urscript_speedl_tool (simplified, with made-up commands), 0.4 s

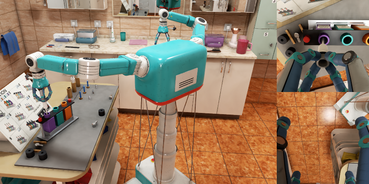R 191 548 1894, 0 100 0, -78 0 -63, 126, tips 0 -73 123, 72 0 123, 0 72 123, -72 0 123. L -492 628 1113, 1 100 -1, -30 1 95, 14, tips 0 14 122, 13 0 123, 0 -14 122, -14 0 123. Base. Camera 868, 0 47 88, 100 0 0

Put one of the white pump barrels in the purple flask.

right: speedl(in_tool([0.000, 0.000, 0.000, 0.00, 0.00, 0.00]), a=5)
right: rq_move(0)
right: set_thumb([0.000, 0.000, 0.000])
right: set_index([0.000, 0.000, 0.000])
right: set_middle([0.000, 0.000, 0.000])
right: set_ring([0.000, 0.000, 0.000])
left: speedl(in_tool([0.001, 0.000, 0.055, 0.00, 0.00, 0.00]), a=5)
left: rq_move(255)
left: set_thumb([0.000, 0.000, 0.000])
left: set_index([0.000, 0.000, 0.000])
left: set_middle([0.000, 0.000, 0.000])
left: set_ring([0.000, 0.000, 0.000])
set_base([0.000, 0.000, 0.000])
